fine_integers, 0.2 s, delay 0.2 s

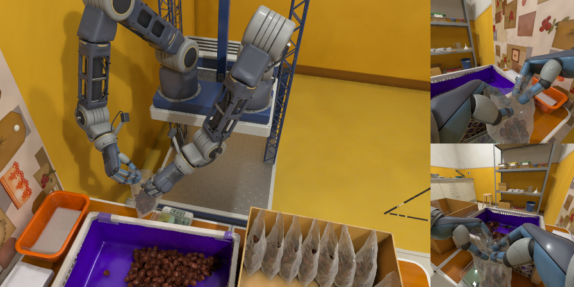R 651 -128 225, -5 74 -67, 100 6 0, 0, tips 11 29 105, 18 42 105, 3 43 106, -10 39 103. L 653 -100 203, -9 -74 -67, -99 12 0, 3, tips 13 -31 104, 18 -47 105, 4 -46 104, -10 -42 103. Camera 1220 199 964, -71 -13 -69, -21 98 2
65087,-12844,22541,-16645,-17703,-7361,40,1147,2944,10524,1767,4191,10540,298,4295,10638,-1039,3874,10256,65308,-9981,20302,16021,-18116,7154,293,1264,-3102,10384,1756,-4676,10531,381,-4634,10443,-1043,-4178,10260

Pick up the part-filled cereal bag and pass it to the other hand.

65084,-12845,22541,-16646,-17699,-7360,4847,1275,895,10429,1767,6913,10547,295,7067,10527,-1067,6654,10253,65309,-9974,20302,16020,-18116,7155,5,1268,-3335,10289,1753,-4507,10464,381,-4427,10464,-1042,-4119,10259
